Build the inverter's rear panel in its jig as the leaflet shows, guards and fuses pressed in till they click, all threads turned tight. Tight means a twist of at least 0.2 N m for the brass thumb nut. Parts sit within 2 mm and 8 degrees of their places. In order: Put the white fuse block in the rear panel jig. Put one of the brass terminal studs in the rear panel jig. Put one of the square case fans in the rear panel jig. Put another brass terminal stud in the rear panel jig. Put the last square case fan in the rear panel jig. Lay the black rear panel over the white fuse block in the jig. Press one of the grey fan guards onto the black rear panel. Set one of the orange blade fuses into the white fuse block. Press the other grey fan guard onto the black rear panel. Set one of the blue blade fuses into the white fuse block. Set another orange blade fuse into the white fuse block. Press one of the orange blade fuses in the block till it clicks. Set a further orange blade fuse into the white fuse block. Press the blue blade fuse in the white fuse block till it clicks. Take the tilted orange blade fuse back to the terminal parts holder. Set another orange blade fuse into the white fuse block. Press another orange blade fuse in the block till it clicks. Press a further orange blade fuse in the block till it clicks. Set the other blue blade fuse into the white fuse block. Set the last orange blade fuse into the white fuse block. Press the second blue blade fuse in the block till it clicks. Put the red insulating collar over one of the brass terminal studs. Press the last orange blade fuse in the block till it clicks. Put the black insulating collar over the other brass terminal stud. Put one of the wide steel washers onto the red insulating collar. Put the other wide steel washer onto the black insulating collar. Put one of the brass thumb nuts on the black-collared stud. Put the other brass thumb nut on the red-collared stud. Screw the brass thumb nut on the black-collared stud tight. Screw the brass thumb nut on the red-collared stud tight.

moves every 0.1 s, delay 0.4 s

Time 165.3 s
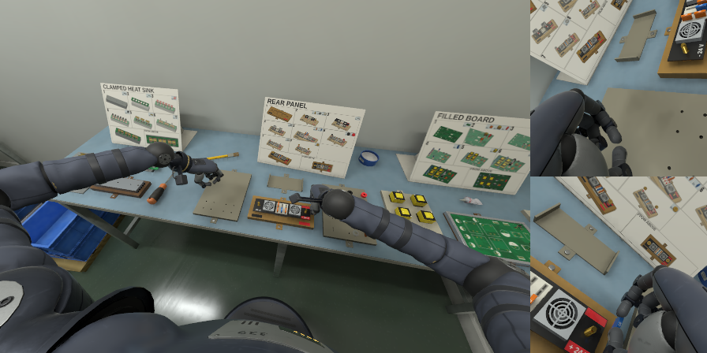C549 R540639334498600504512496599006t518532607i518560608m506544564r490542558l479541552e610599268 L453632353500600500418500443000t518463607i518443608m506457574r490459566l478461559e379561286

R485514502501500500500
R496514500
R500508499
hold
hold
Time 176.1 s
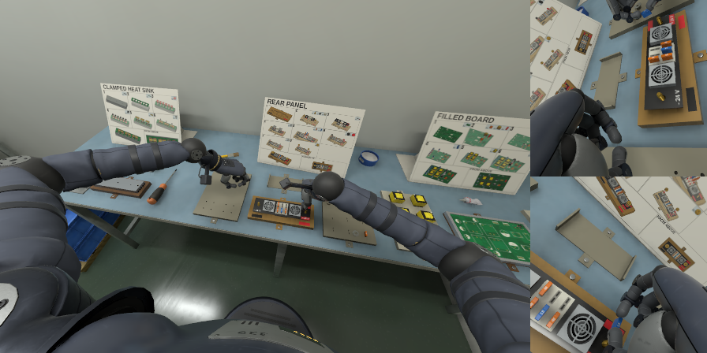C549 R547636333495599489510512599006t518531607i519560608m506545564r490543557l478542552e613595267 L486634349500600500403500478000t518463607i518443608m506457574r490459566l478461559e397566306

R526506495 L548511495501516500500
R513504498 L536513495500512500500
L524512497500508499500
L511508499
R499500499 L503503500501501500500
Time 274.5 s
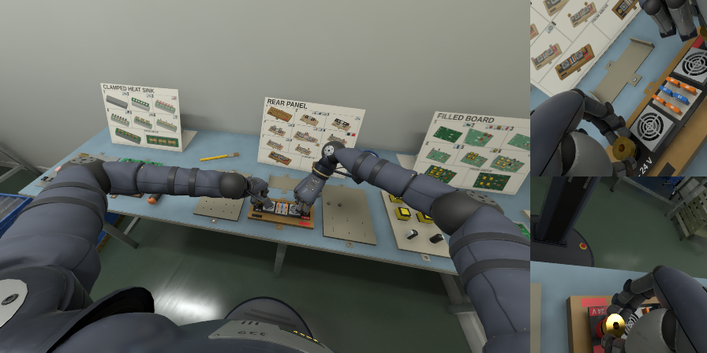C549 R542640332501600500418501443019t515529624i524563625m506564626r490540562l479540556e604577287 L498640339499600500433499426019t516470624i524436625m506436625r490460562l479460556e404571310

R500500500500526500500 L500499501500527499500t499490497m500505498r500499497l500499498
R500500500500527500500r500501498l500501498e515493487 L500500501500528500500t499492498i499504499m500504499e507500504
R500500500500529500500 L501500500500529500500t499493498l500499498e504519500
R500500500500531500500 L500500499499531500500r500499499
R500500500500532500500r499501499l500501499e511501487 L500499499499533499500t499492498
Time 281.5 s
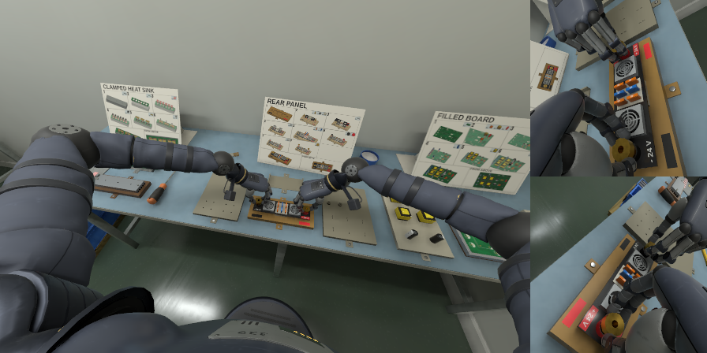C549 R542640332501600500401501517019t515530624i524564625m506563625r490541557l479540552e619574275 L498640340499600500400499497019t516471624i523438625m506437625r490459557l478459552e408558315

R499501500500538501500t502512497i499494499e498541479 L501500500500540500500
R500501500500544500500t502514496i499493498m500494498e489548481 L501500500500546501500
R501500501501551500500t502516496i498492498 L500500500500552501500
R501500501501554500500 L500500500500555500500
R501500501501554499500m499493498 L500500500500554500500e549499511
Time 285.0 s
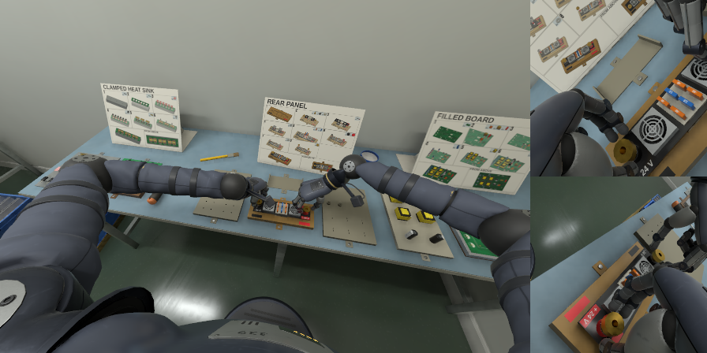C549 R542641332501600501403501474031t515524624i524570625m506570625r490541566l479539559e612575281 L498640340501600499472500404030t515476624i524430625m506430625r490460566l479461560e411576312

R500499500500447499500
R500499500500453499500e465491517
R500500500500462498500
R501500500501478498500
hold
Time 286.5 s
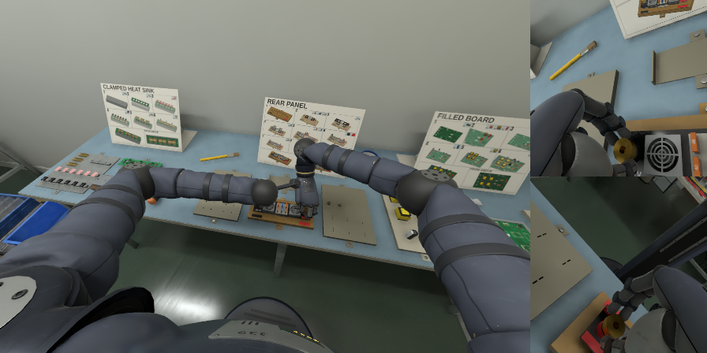C549 R542640331500600500509500400023t515527624i524565625m506565625r490541566l479539559e583571299 L498640339500600500532500405022t515473624i524437625m506437625r490460566l479461560e425584316

R500500500500552501500t502517495i499494498m500494497 L500500500500554500500t499495498i500503499m500502499r500500497l501500497e460473489
R500500500501552501500t502514496m500493497r500500497e542504477 L500500499500554500500t499493498i499504499m500503499r500500497
R500500500501548501500t502514496i499493498m500492497r500500497l501501498 L500499499499549499500t499491498r500500497l500500498
R500500500500543501500l501501498 L501499500499544499500t500490498i499505499m500504499r500500497l500500498e490468501
R500499500500537501500r500500497l501501498 L501500500500539499500t500488497i499506498m500505498l500500498
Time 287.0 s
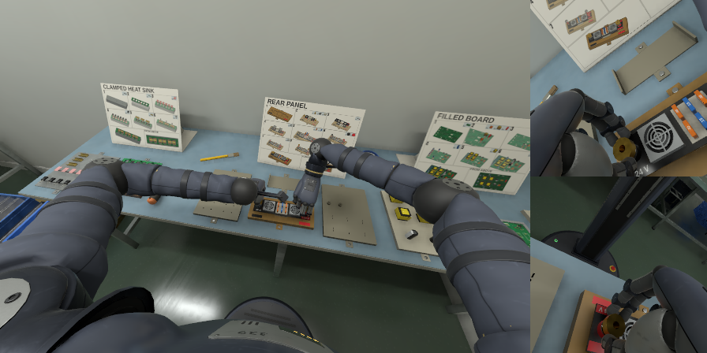C549 R542641331501600500436501423019t515530624i524563625m506564625r490541563l479539557e596574292 L498640339499600500454499411020t516471623i524436625m506437624r490460562l479461556e410574312

R500499500500531501500t501510498i499496499m500494498l500500498 L500499501500532499500r500499497l500499498
R500500500501526501500t501509498r500501497l500500498 L500499501499527499500t500487497i499507498m500506498
R500500500501524500500l500500498e515495488 L500499501500525499500t499489497l500499499
R500500500500524500500r500501498l500501498 L500499501500525499500t499490498i500505499m501504499r499499499l500499499
R500500500500527500500 L501500500500528500500t499489497i499506498m501505498r499499499e501519499
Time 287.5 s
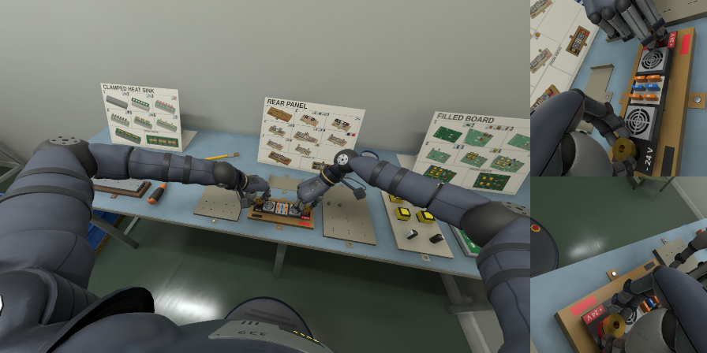C549 R542641331500600500401500483019t515529624i524563625m506564625r490541559l479540554e613575281 L498641339499600500407499463019t516470623i523436625m505437624r490459558l479460553e405559313

R501500501500530500500r499501498 L501500500500531500500t499487496i499507498m500506498l500499499e502535497
R501500501500532500500 L500500499500533499500r500499499e505536497
R500500500500533500500e509501489 L500500499500535499500
R500500499500535500500e506519484 L500500499500537500500r500499499
R500501499500536500500e501535481 L501499500500538500500
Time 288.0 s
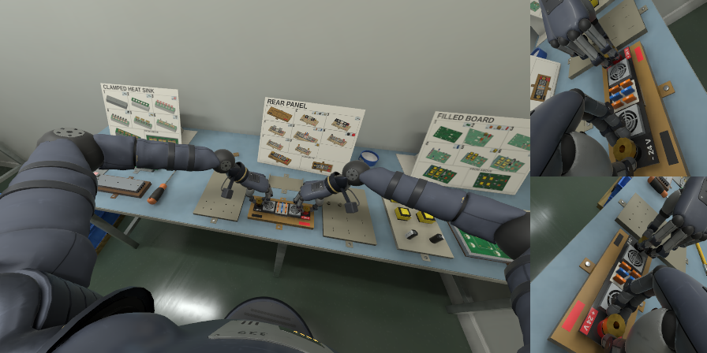C549 R542641332501600500405501532019t515529624i524563625m507564625r490542556l478541551e621572275 L498640340499600500401499514019t516470624i524437625m506437625r490458557l478459551e408562314

R501501500501541500500t502511497r500501500e493547480 L501500500500543500500
R501500501501549500500t502513496i499495498m499493497 L500500500500550501500
R501500501501553500500t502514496i499494498m499492497 L500500499500554501500
R501500501501554500500t502514496 L501500500500555501500e550497512
R501500501500554499500 L500500500500550501500e544492509
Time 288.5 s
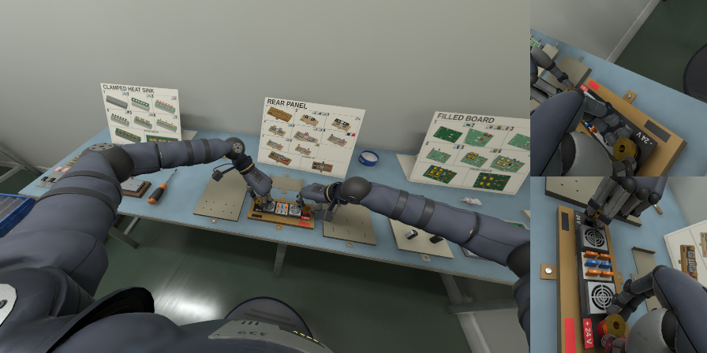C549 R542641331500600500448501585019t515529624i524563625m507564625r490543556l478541551e622583266 L498640339501600500435501576018t516470624i524437625m506437625r490457556l478458551e420570318

R501500500500554499500e458524521 L500500500501543501500t499489497
R500500500500549499500 L499500500501531501500t500495499i500503499m500503499
R500500500500542499500t501513496i499495498m500493497 L499500500501517501500t500501500i500499500m500499500
R500500500499530498500t501506499i500498500m500497499e471510511 L499500501501503501500t500502500i500498500m500498500
R500500499499517498500t500499500i500501500m500501500 L500500501500491501500t499502500i500497500m500497500
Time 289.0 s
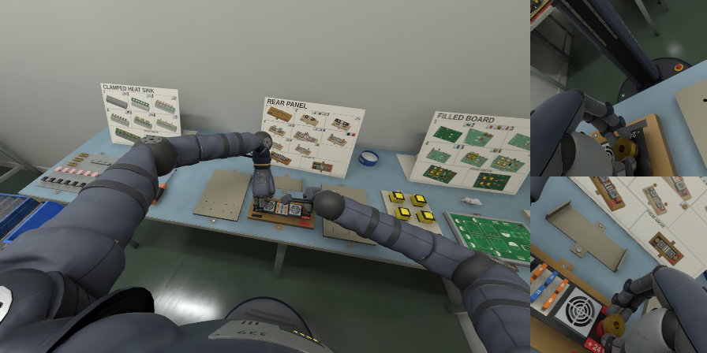C549 R542641331499600501541500591018t515530624i524562625m506564625r490543556l478541551e606600270 L498640339501600499518500598018t516470624i524437625m506437625r490457556l478458551e443569324

R501500500499503499500t500498500i500502500m500502500 L500500500500473501500t499503500i500497500m500496500e482500498
R501500500500491499500t500497500i500503500m500503500 L500500500500456500500t500502500
R500500500500474499500t501497500i500504500m500504500 L500500500500447500500i500498500m500497500r500501502l500501502
R499500500499457500500t500498500e539481488 L499500500500445500500t500501500m500498500r500501504l500501503e451501489
R500501499499448500500 L500499500501444500500i500499500r500503505l501503504
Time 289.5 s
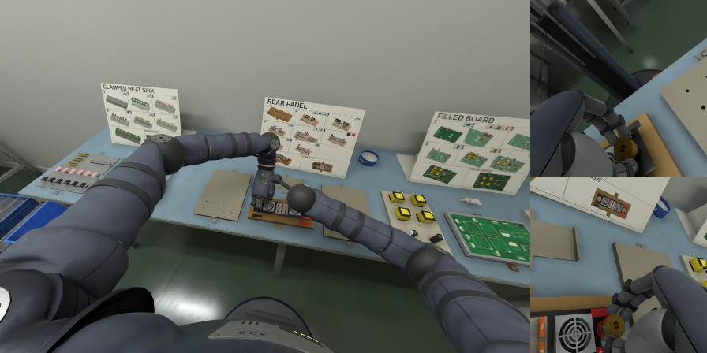C549 R542641331500600500569500572023t515527624i524564625m506565625r490543556l478541551e594605274 L498640339500600500499500600026t516474624i524433625m506433625r490457556l478458551e442569324

R501500499500446501500 L500499500501444500500t499501500i500499500m501499500r500501506l501501505
R500500499500449501500r500500501l500500501e537471485 L500500500500447499500r500500504e457493483
R499499499500453501500i500501500r500499502 L500499501500451499500r500499503l500500503
R499499500500457501500i500502500r500498506l500498505 L499499501500456500500r500500502e476480491
R500500500500464501500m500501500r500499504l500499503e514473502 L500500499500463500500r500500502l500500502
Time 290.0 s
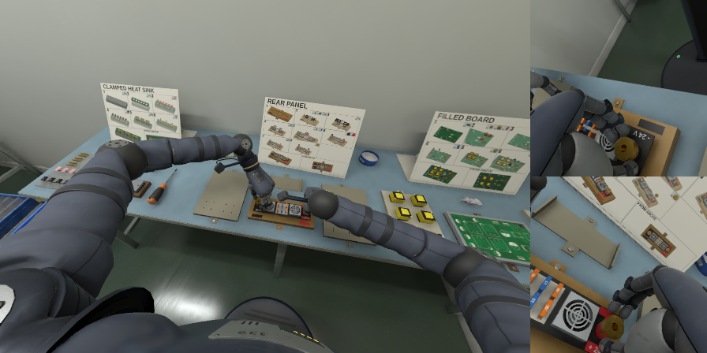C549 R542641332501600500504500600029t515524624i524568625m506569625r490543556l478541551e612596268 L498641339499600500421499561029t516475624i524431625m506431625r490460561l479461555e418569318

R501500500500469501500l501497504e510467509 L500500499501469499500
R500500500499472501500r500500502l501499503e506464513 L500500499501472499500r500500501e491492497
R500499500499472501500e502467515 L500499499500471499500e492505493
R500499500500471500500r500500502e498474514 L500500499500470500500
R500499501500471500500r500500502l500500502 L500500500500469500500
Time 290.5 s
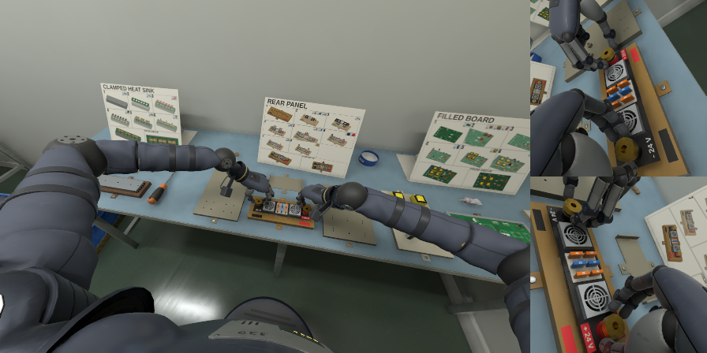C549 R542641331501600500436500577030t515524624i524569625m506570625r490541561l478539556e622580268 L498641340499600500401499490030t515476624i524431625m507430625r490459565l478461559e406561313

R500500500500471500500r500500502 L500500501500469500500
R500500500499466500500 L500500501500464500500
R500500499499459500500r500499501 L500499501501458500500
R499500500500454501500r500499501 L500500501501453500500
R499500500500450501500e469505527 L500500501500449501500e533525510
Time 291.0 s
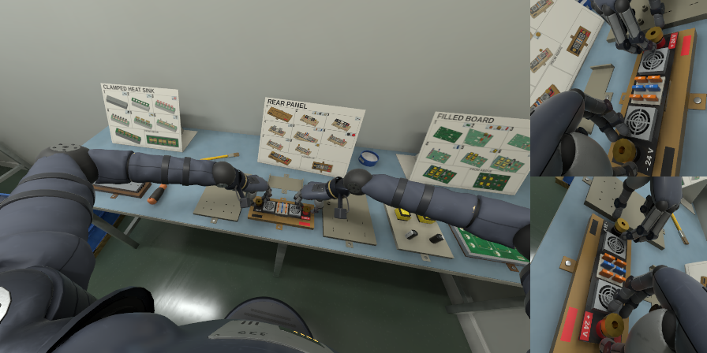C549 R542641332501600500406501535030t515524624i524570625m506570625r490541565l478539559e621570274 L498641339500600499420499440030t515476624i524431625m507430625r490459566l478461559e403567310

R500500500499447500500 L500500500500448501500
R500499500500446500500 L500500500501453501500
R500500499500446499500e456497529 L500501499500464501500e533516507
R500500500500446499500 L500500499500481501500
R500500500500448499500 L500500499
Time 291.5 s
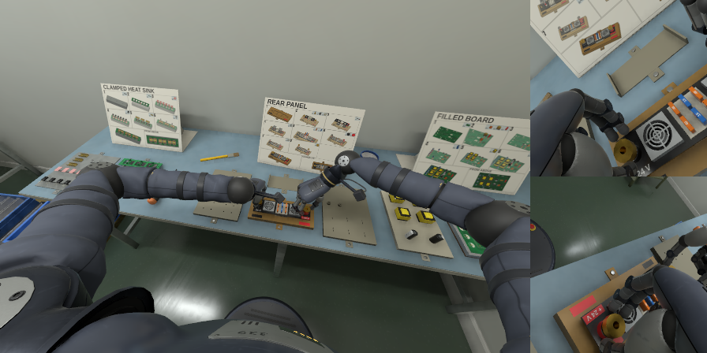C549 R542641331500600500417500444031t515524624i524570625m506570625r490540566l478539560e607574286 L497641340501600500503500400030t515476624i524431625m507430625r490459566l478461559e415581312

R500500499500454499500e467492516
R501499500500465498500
R501499501500482498500
hold
hold
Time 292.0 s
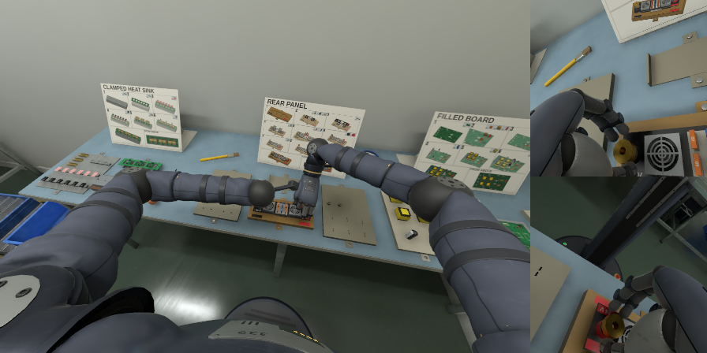C549 R542641331499600500493500400031t515524624i524570625m506570625r490540566l478539560e587572297 L498641340500600500527500404030t515476624i524431625m507430625r490459566l478461559e424586314

hold
R500500499501496500500t500505500i500495500m500495500
R500500499501493500500i500491500
R500500500500495500500i500496500m500495500
R499500500500500500500t500501500i500496500m500495500 Lt500497500i499503500m500504500
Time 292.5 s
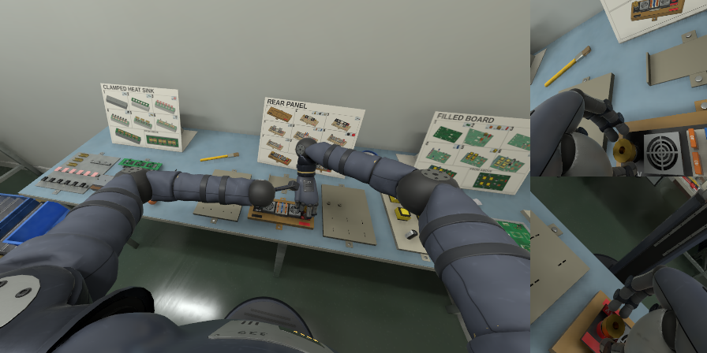C549 R542641331500600500503500400031t515524624i524570625m506570625r490540566l478539560e583571299 L498641340500600500527500404030t515476624i524431625m507430625r490459566l478461559e424586314

R500500500500510500500t500502500i500499500m500499500 L500500500500496500500t500496500i499504500m500505500
R500500499500522500500t500506498i499497499m500499499r500500499l501501499 L500500500500493500500m500505500
R500501500500537500500t501511497i499496499m500497498r500500497l501500497e522504491 Lt500502500i500504500m500505500
R500501500500547500500t502512497m500496498l501500497 L500500500500500500500m500504500
R500500500500552501500i499495499m500495498r500500497l501500497 L500500500500510500500i500504500m499500500
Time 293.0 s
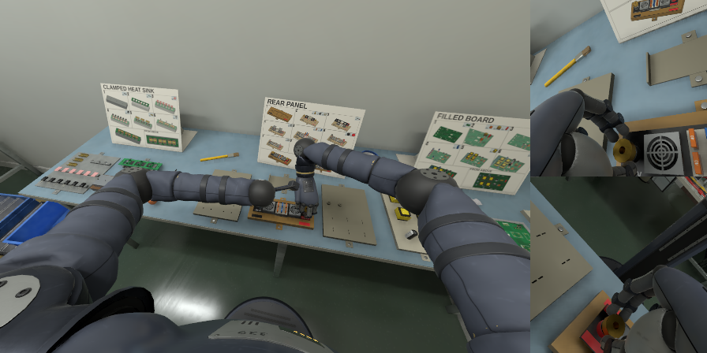C549 R542641331501600500499500400021t515527625i524563625m506564626r490540566l478539560e584571299 L498641340500600500531500405025t515473624i523434625m507434625r490459566l478461559e424586314

R500500500501553501500t502512497i499494498m500494498r500500497l501500497e544504476 L500500500500523500500t500497500i500499500m500501499
R500500500501553500500t502513497i499493498 L500500500500538500500t501491498i500501499m500504498r500500498l501500498
R500500500500553500500t502514496m500493498r500500497l500500498 L500500500500549500500t501486497i499504499m500507498r500500497e460475492
R500500500500553501500l500500498 L499499500500554500500t501485496i499506498m500507497l501500497
R500500501501552501500r500501497e533494472 L500499500500554499500t500486497r500500497
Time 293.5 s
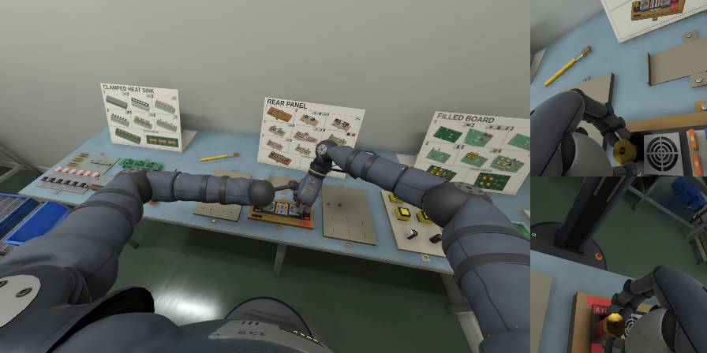C549 R542641331501600500428501430019t515530624i524563625m506564625r490540562l479539556e601574290 L498641340500600500517500402023t515475624i523437625m506437625r490459566l478461559e421584314

R501500500501545501500l500501498 L500500500499548499500i499506498m499508497r500500497l500500498e478472495
R501500500501538500500 L500499500499540499500l500500498e490469502
R500501501500535500500 L500499500500536499500t499486496r500500497l500500498
R500500500500531501500t502513496m499493497r500501499l500501499e508498491 L500499501500532499500
R500500499500528501500e506514487 L500500501499529499500t498486496r500499497l500499498
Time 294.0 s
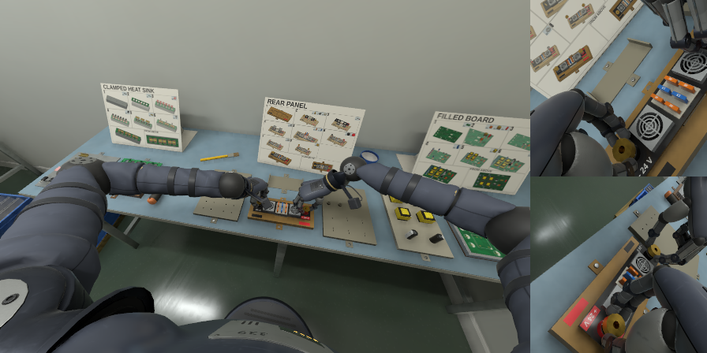C549 R542641331501600500403501523018t515530624i524562625m507564625r490541558l479540552e619571276 L498641340499600499427499431019t517472624i523437625m506439625r490459561l479460556e405571310

R500501500500526500500e502526486 L500499501500527500500
R500500501500526500500r499501499l500501500e499531486 L500499501500527500500e506498504
R500500501501529500500e495536486 L500500501500530500500r500499498l500499498e504519499
R500500501501532499500 L500500500500533499500e505532498
R500500501500534500500 L500500499500535499500e510534499
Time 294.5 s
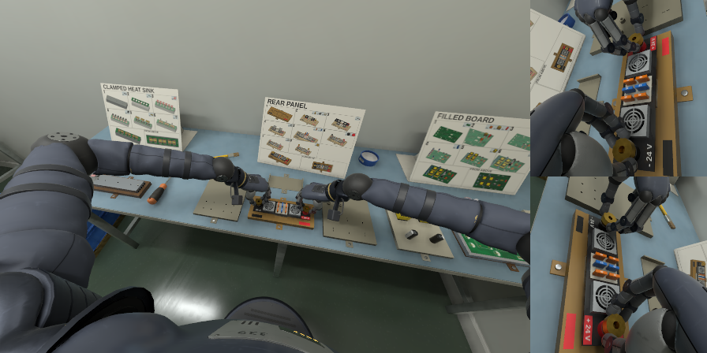C549 R542641331500600500428500569018t515530624i524562625m506564625r490542557l478541551e623574270 L498641340499600500402499480019t516472624i523437625m505439625r490459558l479459553e406558314

R501500501500540500500e482527502 L500500499499537500500
R501501500500548500500 L501500500499538500500t498488497i500506499m500506498r499499500
R501501500500552499500 L501499500500530500500t499495499i500502500m500503499
R500500500500553499500e458526518 L500499499500517500500t500501500i500499500m500499500r500501500
R500500500500549499500 L500500500500503500500t500501500i499498500m500498500r501501500
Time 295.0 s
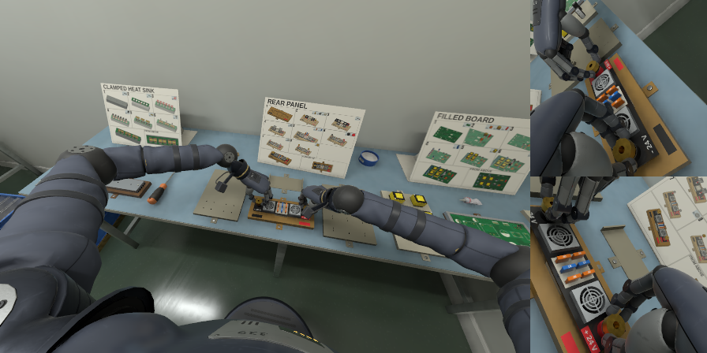C549 R542641331500600500476500597018t515530624i524562625m506564625r490542556l478542551e618590266 L498641340500600500406500535019t516472624i523437625m505439625r490458556l478459551e411570314

R500501500500542499500t502512497m500495498r500501500 L500500500500492500500t500503500i500497500m500497500
R500500499500529499500t501506499i499497499m500498499 L500500500500477501500t500503500i500497500m500497500
R500500499500516499500t500499500i500501500m500501500r500499500 L500500500500463501500
R501500500500504499500t500499500i500502500m500502500r500499500 L500500500500458500500t500501500i500498500m500495500r500502502l500501501
R500500500499494499500t500498500i500503500m500503500 L500500499501461500500t499500500i500498500r499501506l500502505
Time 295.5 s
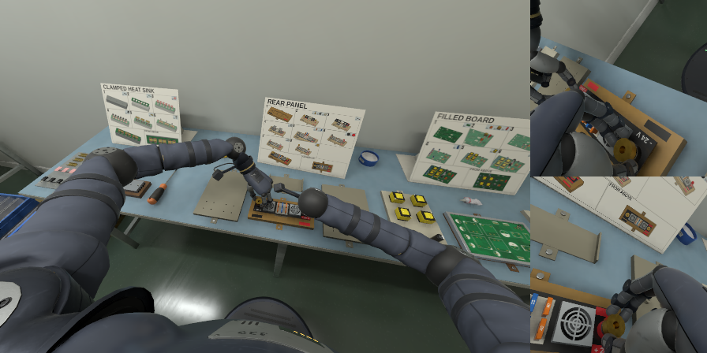C549 R542641331499600500561500579018t515530624i524562625m506564625r490542556l478542551e598604273 L498641340500600500417501555023t516474624i523435625m505436625r491458556l478459551e416572316

R500500500499488499500t500497500i500504500m500504500e512493500 L500500499500465500500m501497500r499501505l500501504
R501500500500479500500 L500500500500466500500
R501500500500469500500 L500500500500466500500i501499500r500500502l501501504e492505493
R500500500500463500500i500501500 L500499499500466500500r500500502l501501504
R499500500500459500500 L500500499500463500500r500500502
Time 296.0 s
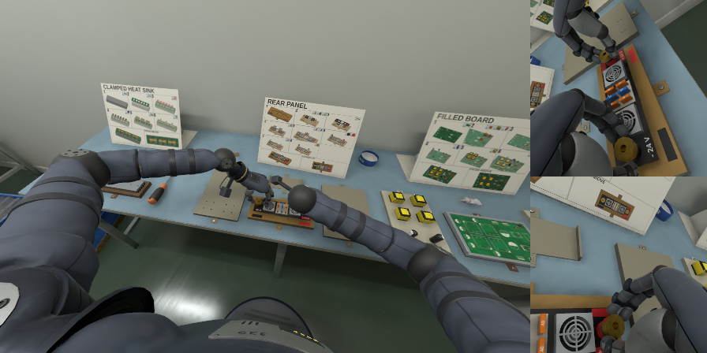C549 R542641331501600500565500576025t515526624i524565625m506567625r490542556l478542551e596604274 L498641340499600500400499490030t515476624i523431625m506431625r490460561l478460555e405568311

R499500500500455501500i500502500r500499502l500499501e536475486 L500500501501459500500r500500502
R500500500499451501500r500497503l500500503 L501500502501456500500r500500502l500500501
R501500500499448501500r500499506l500499504 L501500501501453500500r500500502
R500500499500450501500m500501500r500500504e522467497 L500500500500455501500
R500499500500455501500r500500503l501498505 L499500500500460501500
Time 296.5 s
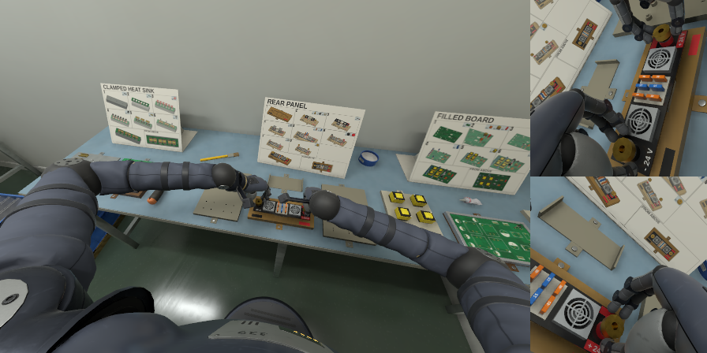C549 R542641332501600500502500600029t515524624i524568625m506569625r490542557l478541551e613595268 L498641340500600499428499431031t515476624i524430625m506430625r490460564l479461559e403575307

R500499500500459501500r500500502l501498503 L499500501500464501500e530516508
R500499501500461501500r500500502l501499503 L499501500500469501500
R500499501500462501500r500500502 L500501499500474501500
R499499501499462501500r500500502 L500501499500478501500
R499500500499459501500l500500501 L500500500500487501500
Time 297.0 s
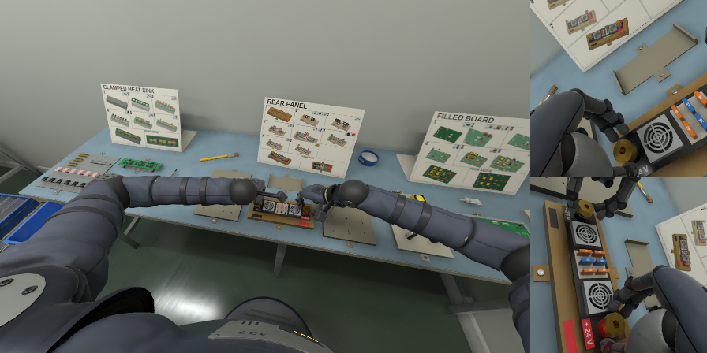C549 R542641331502600500426501567030t515524624i524569625m506570625r490540563l478539558e622579268 L498640340501600500496500400031t515476624i524430625m506430625r490460566l478461560e415587309

R499499500500455501500
R499499500500451500500
R499500499500448500500e465500532
R499500499500446500500
R500500500500445499500
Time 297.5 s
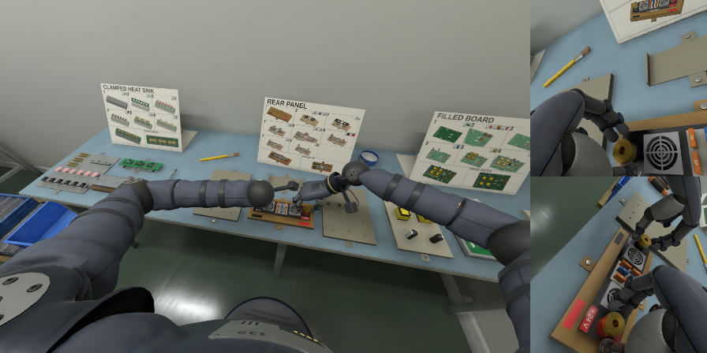C549 R542641332501600500400501499030t515524624i524569625m506570625r490540565l479539560e616578276 L497641340500600500527500404031t515476624i524430625m506430625r490460566l478461560e423592310

R500500500500445499500e456488530
R500500500500446499500
R500499500500452498500
R500500500500459498500m501500500e471493513
R501500500500474499500
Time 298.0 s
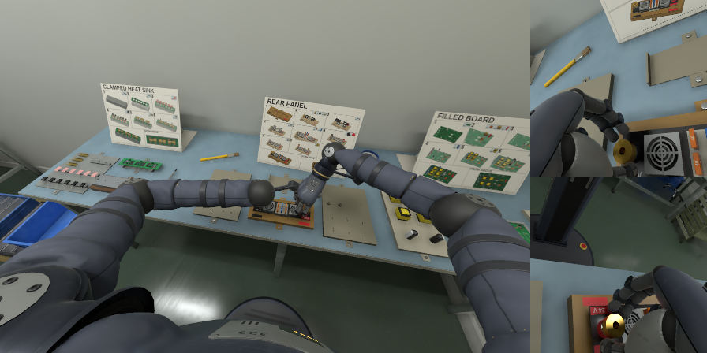C549 R542641331499600501446500416030t515524624i524569625m506570625r490540566l478539560e596576292 L498641340500600500527500404031t515476624i524430625m506430625r490460566l478461560e423592310

R501500500500489499500
hold
hold
R500500500500496500500t500502500i500498500m500498500 L500500499499496500500t500498500i500502500m500503500
R500500500500493500500t500505500i500496500m500496500 L499500499499492500500t500496500i500504500m500505500
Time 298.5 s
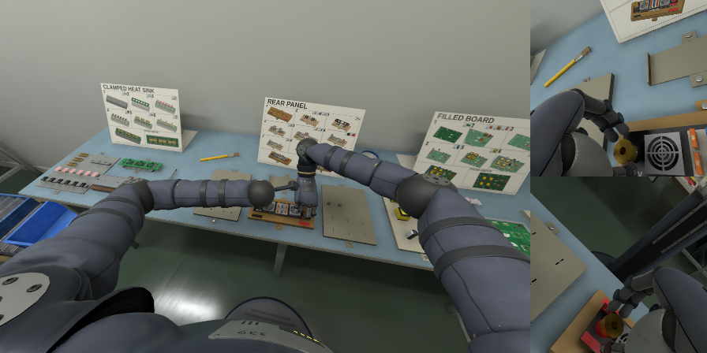C549 R542641331500600500503500400030t515524624i524569625m507570625r490540566l478539560e584573298 L498641340500600500527500404031t515476624i524430625m506430625r490460566l478461560e424592311

R500500500500495500500i500496500m500496500 L500500499t500496500m500505500
R500500499500500500500t500504500i500495500m500495500 L500500500500500500500t500496500i500504500m500505500
R500500499500510500500t500502500i500495500m500496500 L500500500500510500500t500501500i500504500m500504500e491492502
R500500500500522500500t500499500m500495500e512501496 L500500500500521500500i500504500m500501500
R500500500500535500500t501509498i499498499m499498499l500500499 L500500500500535500500t500494499i499501500m500502499
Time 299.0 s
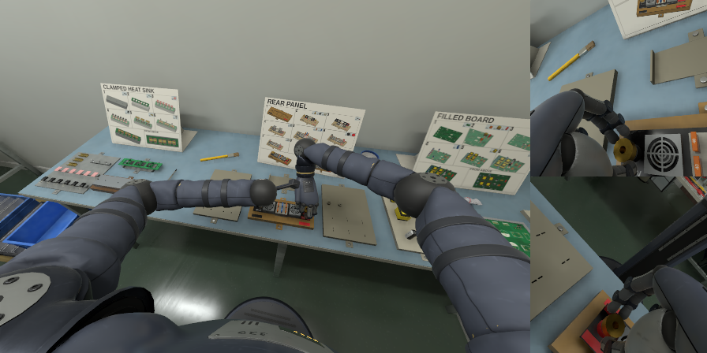C549 R542641331500600500510500400023t515528624i524565625m507566625r490540566l478539560e583573298 L498641339500600499533499406023t515473624i524434625m506435625r490460566l478461560e425593310

R500500500500545500500t503518495i498496498m499495497r500500497l501500497 L500500500500545500500t501485496i499504498m500506497r500499498l501499498
R500500500500550500500t503524492i498493497m499491495e537507480 L500500499500549499500t502479494i498508497m499509496r500500497e461474491
R500500500501551500500t503521493i498491497r500500497l501501497 L501499499500550499500t501479494i499510497m499510496r500500497l501500497
R500500500501551501500i499490497m500489496r500500497l501501497 L501499500500550499500t501480494r500500497l500500497
R500499500500549501500t502520493e539503472 L501499500500549499500i498511497r500500497e484468501
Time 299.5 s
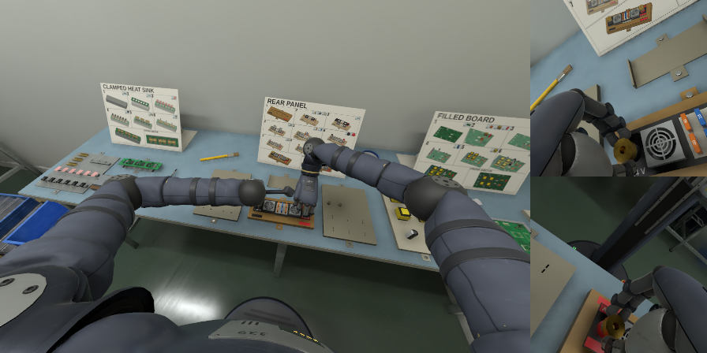C549 R542641331501600500462500407019t514529624i524563625m506565625r490540565l479539559e592575295 L498641340499600499487499401020t516472624i524436625m506438625r490460565l479461559e414586309

R500499500500543501500r500500497l500500498 L500499500500542499500r500500497l500500498
R500500501500536501500t502518494i498492497m500491496r500501497l500500498 L500499501499535499500r500500497l501499498
R500499500501533501500t502516495i498493498m500492497l500500498e521496482 L500499500499532499500
R500499500501532500500t502514496i498494498r500501498l500501498 L500499500500532499500t499484495i499508497m501508497r500499497l500499498
R500500501500532500500 L500499500500531499500t499487496i499507497m501506497l500500498
